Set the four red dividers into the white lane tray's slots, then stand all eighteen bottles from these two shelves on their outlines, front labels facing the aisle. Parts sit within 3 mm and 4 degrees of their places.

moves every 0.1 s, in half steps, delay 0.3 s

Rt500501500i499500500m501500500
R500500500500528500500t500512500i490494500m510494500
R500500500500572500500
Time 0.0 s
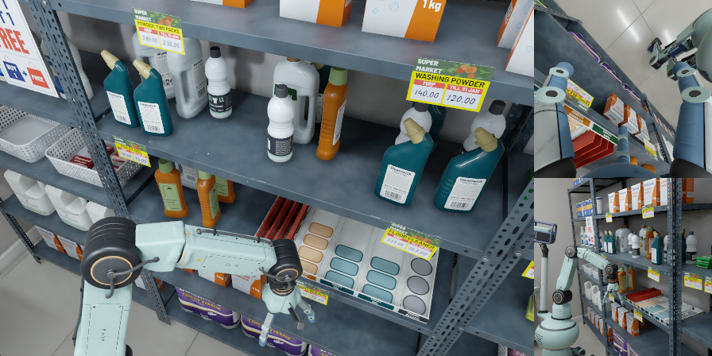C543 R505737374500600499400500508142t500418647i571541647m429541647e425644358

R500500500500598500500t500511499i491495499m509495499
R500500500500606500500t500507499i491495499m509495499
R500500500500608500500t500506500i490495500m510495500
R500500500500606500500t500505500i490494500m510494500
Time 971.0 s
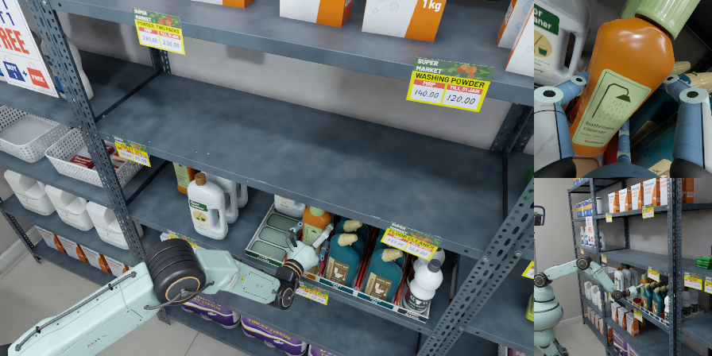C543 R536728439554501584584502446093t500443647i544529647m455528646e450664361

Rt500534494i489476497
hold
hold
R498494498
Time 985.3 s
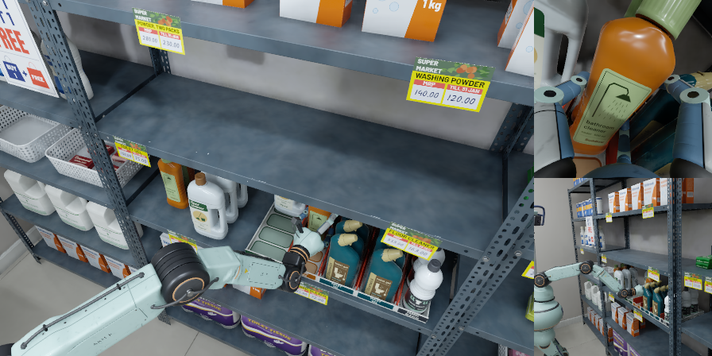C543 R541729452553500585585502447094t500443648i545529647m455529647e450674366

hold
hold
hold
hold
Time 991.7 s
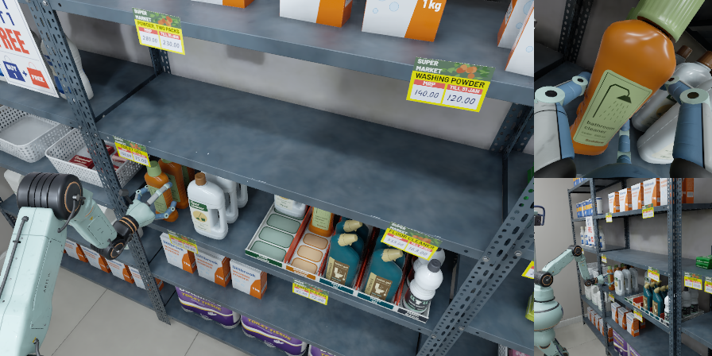C543 R408730483549499587587502451094t500444648i544531647m454530647e378649400

hold
hold
hold
Rt500482498i510506500m490506500
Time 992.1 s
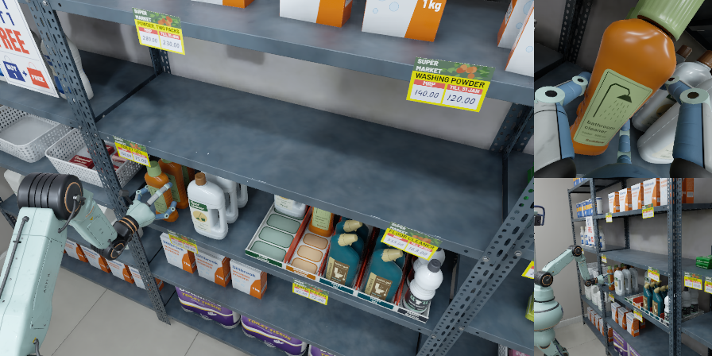C543 R408730483549499587587502451094t500444648i545531647m455530647e378650400

Rt500476495i513507499m487507499
Rt500471492i516509498m484508498
R500502500t500483496i513508498m487507498
Rt500502502i508503500m493503500
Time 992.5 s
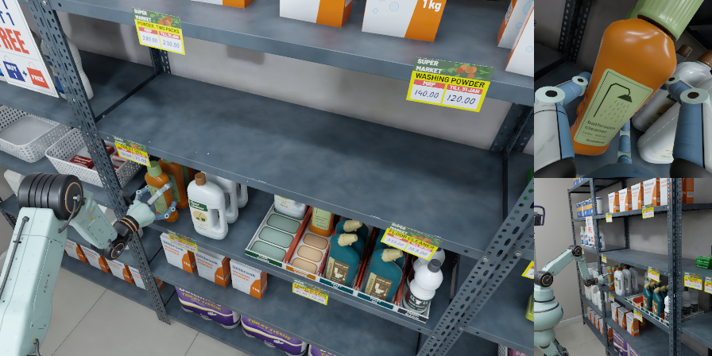C543 R408730483549499587587503451096t500443648i546531647m454531647e378650400

Rt500513504i506500500m495500501
Rt500514503i503498501m496499501
hold
Rt500504501
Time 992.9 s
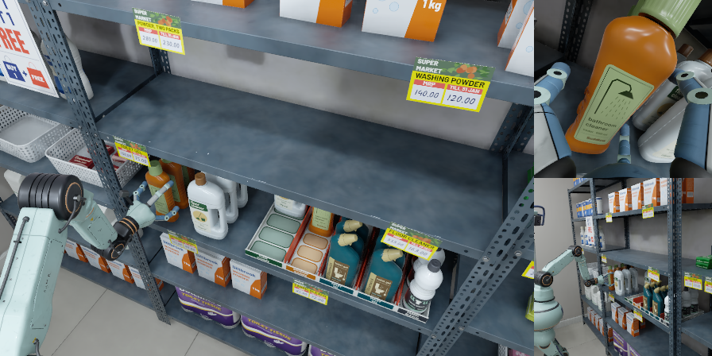C543 R408731483549499587587502451138t500417643i563541646m438540645e378650400

Ri500499500
hold
hold
hold
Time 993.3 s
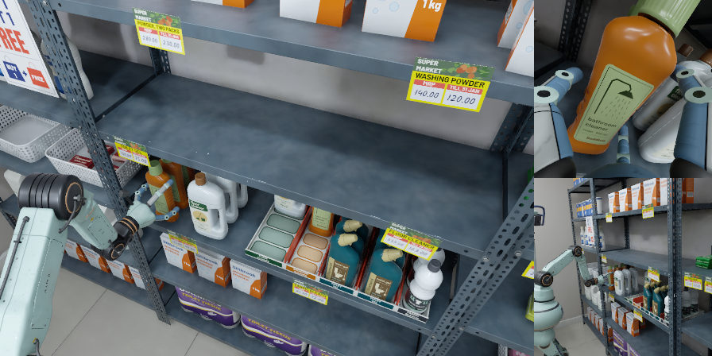C543 R408731483549499587587502451132t500431646i566539647m434539646e378650400

R492500479
R484500458
R484500446
R492500445
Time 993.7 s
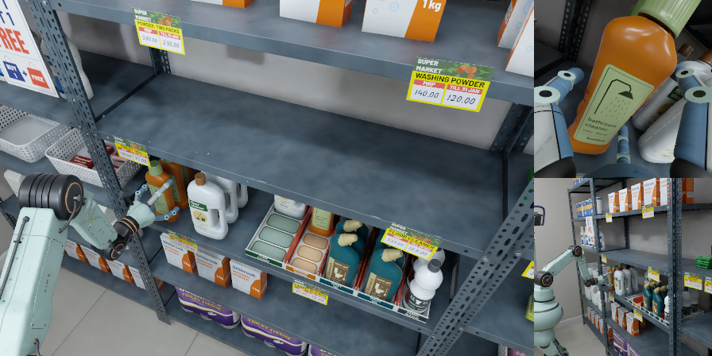C543 R408731483549499587587502451131t500432647i566538647m434539646e378650400

R518498444
R549498443
R574498446
R590496450
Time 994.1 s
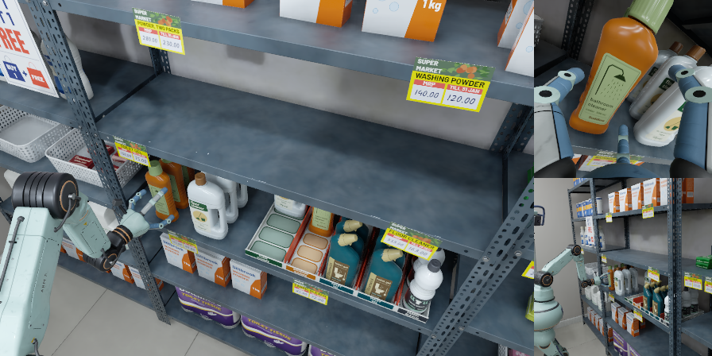C543 R405731472549499587587502451131t500432647i566538646m434539646e376647399

R598496452
R600498455
R597498456
R597496458500500502500
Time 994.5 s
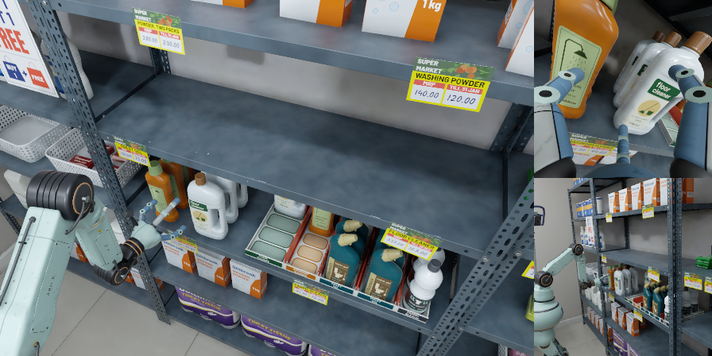C543 R417730461549499587587502451131t500432647i566538646m434539646e388645396

R599496459
R601496461
R600496465
R598498468
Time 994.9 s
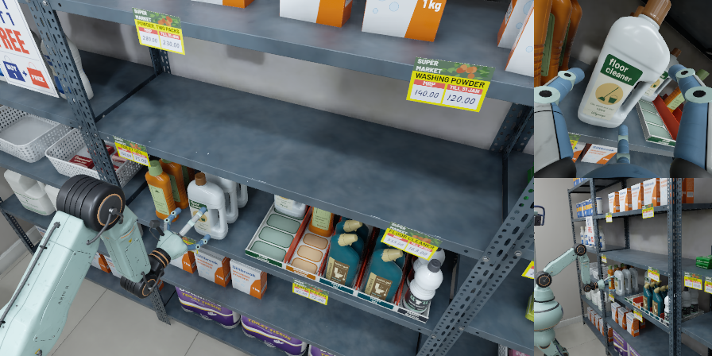C543 R441730450549499587587503451131t500432647i566538646m434539646e407644389

R599498477
R598498483500502500500
R602496489
R605496493498502500500
